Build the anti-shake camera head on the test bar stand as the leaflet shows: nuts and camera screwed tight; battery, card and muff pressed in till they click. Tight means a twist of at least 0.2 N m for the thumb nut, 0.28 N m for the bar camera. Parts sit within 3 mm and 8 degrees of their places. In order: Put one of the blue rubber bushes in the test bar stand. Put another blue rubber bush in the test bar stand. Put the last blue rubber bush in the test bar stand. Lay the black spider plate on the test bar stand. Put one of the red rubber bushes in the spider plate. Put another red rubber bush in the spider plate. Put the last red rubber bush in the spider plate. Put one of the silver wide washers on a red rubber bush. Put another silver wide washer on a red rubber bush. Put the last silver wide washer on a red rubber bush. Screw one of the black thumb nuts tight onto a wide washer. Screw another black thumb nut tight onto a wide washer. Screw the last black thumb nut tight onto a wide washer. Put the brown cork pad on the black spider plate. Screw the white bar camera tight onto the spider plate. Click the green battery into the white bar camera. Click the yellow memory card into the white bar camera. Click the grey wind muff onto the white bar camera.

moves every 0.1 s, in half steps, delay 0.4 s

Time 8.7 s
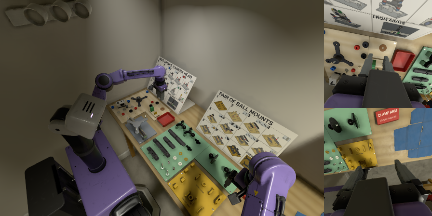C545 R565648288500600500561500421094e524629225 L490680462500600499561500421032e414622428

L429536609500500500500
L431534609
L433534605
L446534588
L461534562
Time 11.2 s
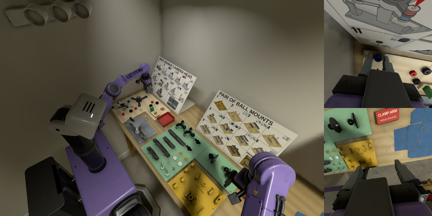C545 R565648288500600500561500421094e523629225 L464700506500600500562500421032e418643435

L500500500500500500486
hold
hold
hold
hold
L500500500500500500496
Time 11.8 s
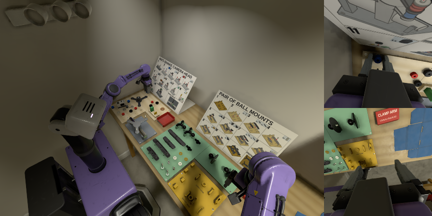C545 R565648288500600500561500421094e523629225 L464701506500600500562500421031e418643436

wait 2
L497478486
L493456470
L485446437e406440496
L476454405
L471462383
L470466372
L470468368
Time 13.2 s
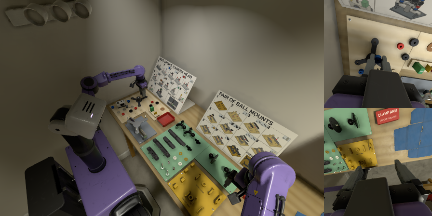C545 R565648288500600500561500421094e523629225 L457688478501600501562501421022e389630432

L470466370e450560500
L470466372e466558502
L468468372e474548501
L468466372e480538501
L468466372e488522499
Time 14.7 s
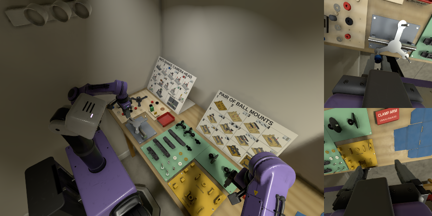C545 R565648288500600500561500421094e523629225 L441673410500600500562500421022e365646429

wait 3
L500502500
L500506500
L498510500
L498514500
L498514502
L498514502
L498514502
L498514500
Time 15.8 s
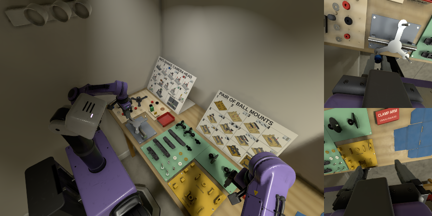C545 R565648288500600500561500421094e523629225 L441674410500600500562500421022e364646429

L500514500
L500514500
L500514500
L500514500
L500514500
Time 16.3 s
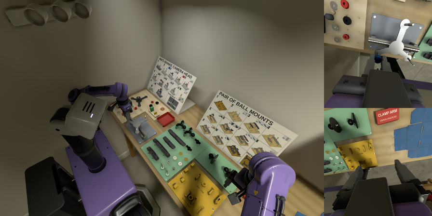C545 R565648288500600500561500421094e523629225 L441677410500600500562500421022e364649429

L500514500
L500514500
L500514500
L500514500
L500514500
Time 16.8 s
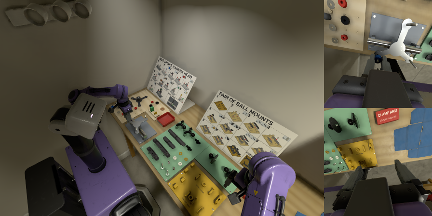C545 R565648288500600500561500421094e523629225 L441680410500600500562500421022e363650429

L500514500
L500514500
L500510500
hold
hold
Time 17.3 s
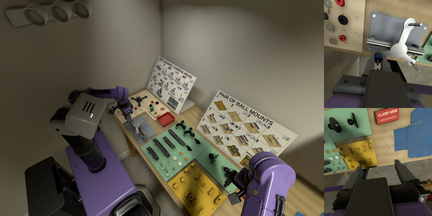C545 R565648288500600500561500421094e523629225 L441683410500600500562500421022e363652429

L500502500500500500514
L500502500500500500510
hold
hold
L498498500
L498478500
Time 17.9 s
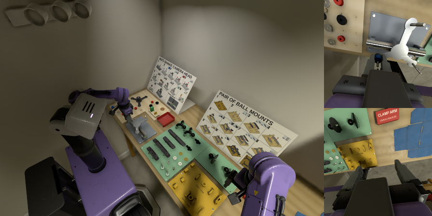C545 R565648288500600500561500421094e523629225 L441685410500600500562500421036e362653429

L498448500
L489422514
L475410531
L468432537
L470464533
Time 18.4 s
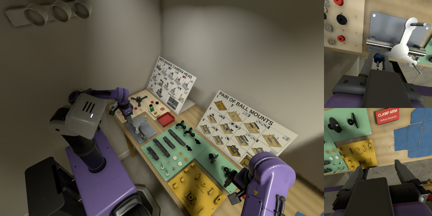C545 R565648288500600500561500421094e523629225 L440683410500600500562500421032e363652429

L479492525500500500500
L483504521
L483506519
L483508519
L483506519
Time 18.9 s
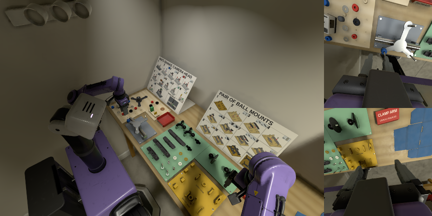C545 R565648288500600500561500421094e523629225 L436669416501600500562500421032e361652428

L483506519
L483506519
L485508519
L479510523
L460520548
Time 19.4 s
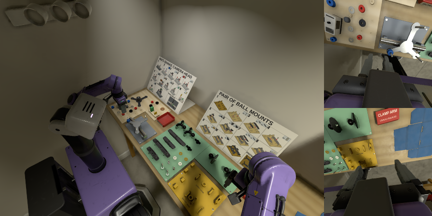C545 R565648288500600500561500421094e523629225 L432671419501600500562500421032e359657428

L437532573
L418542594
L411544600e441522439
L411546602e447520441
L413546600502502502500e460516452
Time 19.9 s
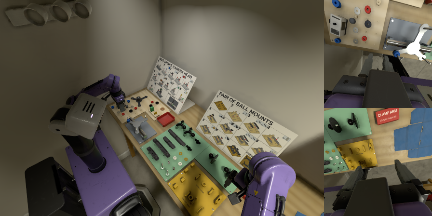C545 R565648288500600500561500421094e523629225 L427673426501600500561499421032e352662423

L418552594e468520458
L424556587e479518469
L445562562e483518473
L468560537e489518479
L489544516e491512486
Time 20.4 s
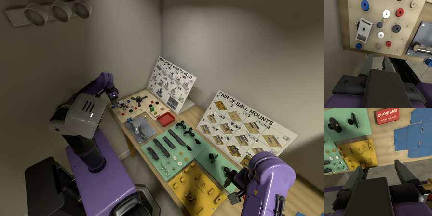C545 R565648288500600500561500421094e523630225 L408683448501600500561499421032e342666411

L498522506
hold
hold
hold
hold
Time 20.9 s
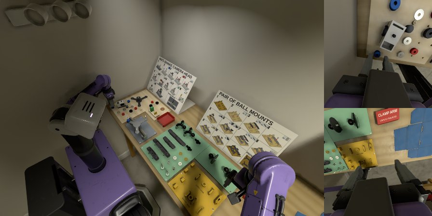C545 R565648288500600500561500421094e524629225 L399694458500600500561500421032e340669407

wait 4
L500516500
L498530500
L498534500
L498528500
L500516500
hold
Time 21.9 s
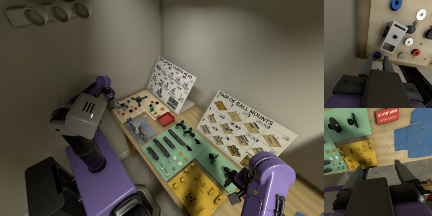C545 R565648288500600500561500421094e523630225 L399696458500600500561500421032e339670407

hold
hold
L500500500500500498487
hold
hold
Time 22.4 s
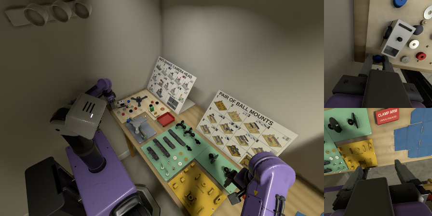C545 R565648288500600500561500421094e523630225 L399700458500600500561500421032e339672406

hold
hold
L500500500500500500496
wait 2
L506476492
L515452481
L536438456
L555440432
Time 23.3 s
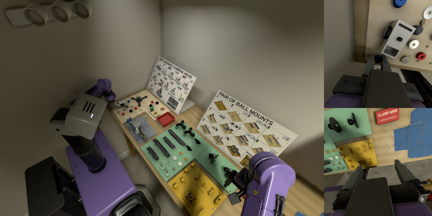C545 R565648288500600500561500421094e523630225 L399701458501600500561500421021e339672406

L570446415
L576450409
L578452408
L578454406
L578454406
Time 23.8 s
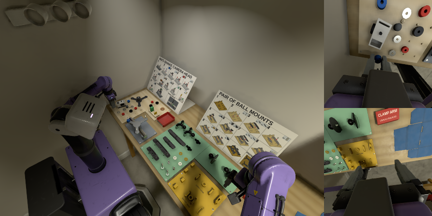C545 R565648288500600500561500421094e523629225 L407689448501600501561500421021e340665408

L578454406
L578454406
L580456406
L581462404
L583470402498500500500e619480572
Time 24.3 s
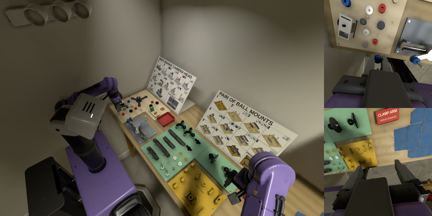C545 R565648288500600500561500421094e523629225 L424679428500600501561501421021e347658418

L585478400e625472562
L585486400
L585490400
L581494404
L566506421e611482515
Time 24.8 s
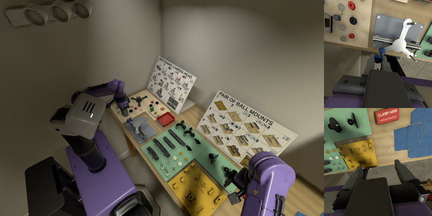C545 R565648288500600500561500421094e523629225 L439672410500600501561500421021e365655431

L547518444
L525518469
hold
hold
hold
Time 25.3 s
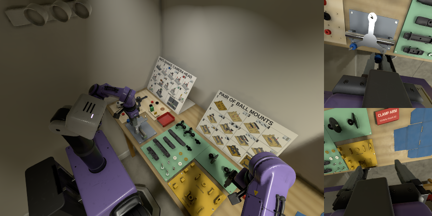C545 R565648288500600500561500421094e523629225 L456672389500600501561501421021e396648439

L500500500
L500502500
L500506500
L500510500
L500512500
L500514500
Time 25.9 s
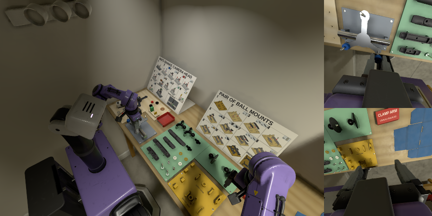C545 R565648288500600500561500421094e523629225 L458673388500600500561500421021e398648439

L498514500
L498514500
L500514500
L500514500
L500514500
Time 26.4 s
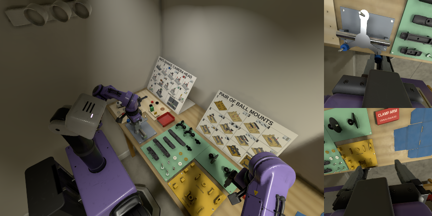C545 R565648288500600500561500421094e523629225 L458676388500600500561500421021e398650439

L500514500
L500514500
L500514500
L500514500e502516502
L500514500
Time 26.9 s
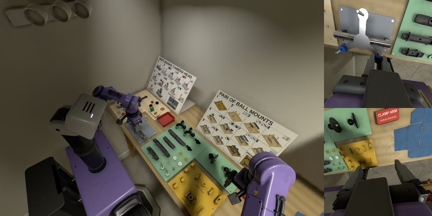C545 R565648288500600500561500421094e523629225 L458678388500600500561500421021e398651439

L500514500
L500516500
L500514500
L500514500
L500512500
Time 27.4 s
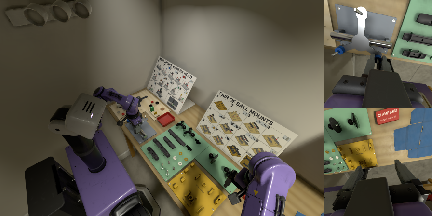C545 R565648288500600500561500421094e523629225 L458681388500600500561500421021e398654440

hold
hold
hold
L500500500500500500514
L500500500500500500510
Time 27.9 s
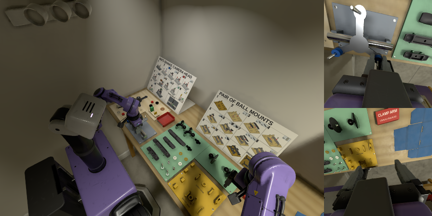C545 R565648288500600500561500421094e524629225 L458685388500600500561500421022e397656440

hold
hold
L498488500
L498462500
L496434510
L491412526e486454493
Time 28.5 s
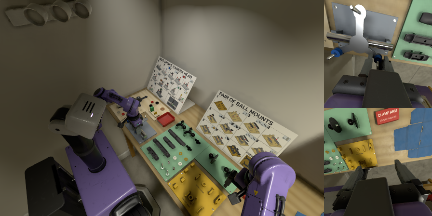C545 R565648288500600500561500421094e523629225 L458685388500600500561500421031e397656440

L482420553e454464492
L472454585e424486488
L463492610e403512485
L456516622e399530481
L454526624e407536478
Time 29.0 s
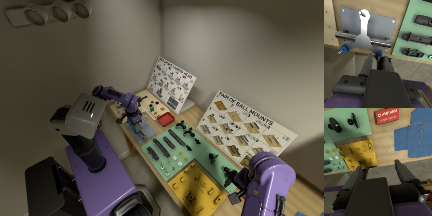C545 R565648288500600500561500421094e523629225 L457673390501600500561500421031e394648439

L456528624
L456528624
L456528626
L454528626
L454528626
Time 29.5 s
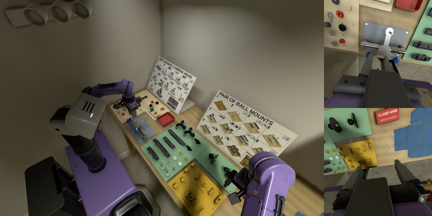C545 R565648288500600500561500421094e524630225 L450672411501600499561499421031e377652436

L456528624
L456528626
L456528626
L456530626
L458536620
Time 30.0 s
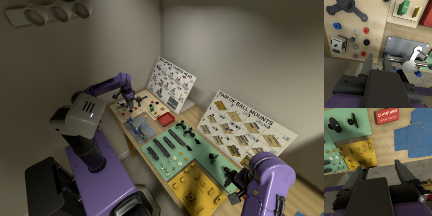C545 R565648288500600500561500421094e524629225 L440678440501600499561499421031e362656430

L461548608
L470556585
L482560551
L493550524
L498532506
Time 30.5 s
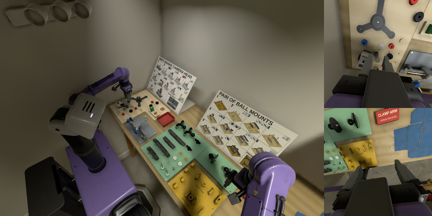C545 R565648288500600500561500421094e524629225 L432683464501600499561499421031e361657429

L500514500
hold
hold
hold
hold
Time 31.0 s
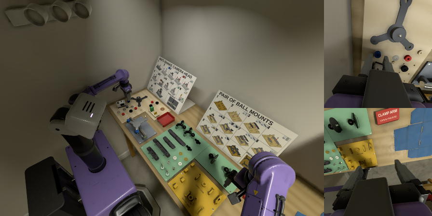C545 R565648288500600500561500421094e523629225 L428694475500600500561500421031e360658429

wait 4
L498516500
L498530500
L498536500
L500528500
L500516500
hold
